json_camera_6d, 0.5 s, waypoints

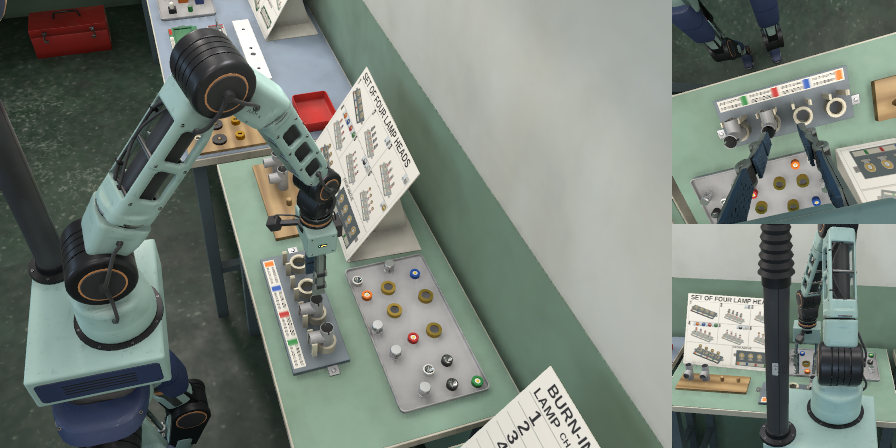R -46 111 1344, -4 68 73, -30 -71 64, 48. Base. Camera 1182, 4 -68 -73
{"arm": {"position": [-0.046, 0.111, 1.344], "rotation": [-0.954, 0.193, -0.231, -0.298, -0.706, 0.642], "gripper": 0.048}, "base": [0.000, 0.000, 0.000]}

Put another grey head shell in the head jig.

{"arm": {"position": [-0.090, -0.029, 1.468], "rotation": [-0.956, 0.185, -0.229, -0.291, -0.705, 0.646], "gripper": 0.048}, "base": [0.000, 0.000, 0.000]}
